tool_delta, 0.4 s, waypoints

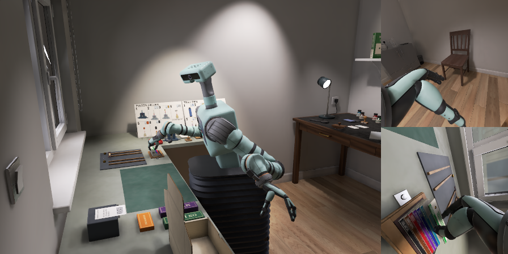R -273 608 1849, -17 88 44, -95 -3 -30, 10, tips 13 23 104, 13 54 106, 5 38 53. L 285 533 865, -18 82 -54, -94 2 34, 81, tips 13 10 103, 18 -89 104, 3 -90 105. Base. Camera 649, -1 24 97, 100 2 0

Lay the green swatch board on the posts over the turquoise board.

R502499502500500500490t501514497i502486496m500500500 L500500500t500500500i500500500m500500500
